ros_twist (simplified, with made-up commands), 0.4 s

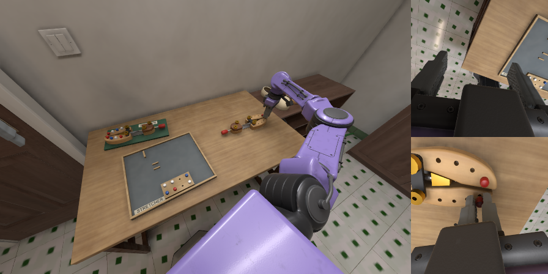R 378 -737 62, 0 0 -100, 12 -99 0, 13. L 600 240 316, 0 0 -100, 0 -100 0, 94. Base. Head -39 49. Camera 111 -49 593, 51 -41 -75, -63 -78 0

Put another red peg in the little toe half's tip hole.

right_twist: {linear: {x: 0.002, y: 0.001, z: -0.022}, angular: {x: 0.00, y: 0.00, z: 0.00}}
right_gripper: {position: 0.000}
left_twist: {linear: {x: 0.000, y: 0.000, z: 0.000}, angular: {x: 0.00, y: 0.00, z: 0.00}}
left_gripper: {position: 0.094}
cmd_vel: {linear: {x: 0.000, y: 0.000}, angular: {z: 0.000}}
head: {pan: 0.00, tilt: 0.00}
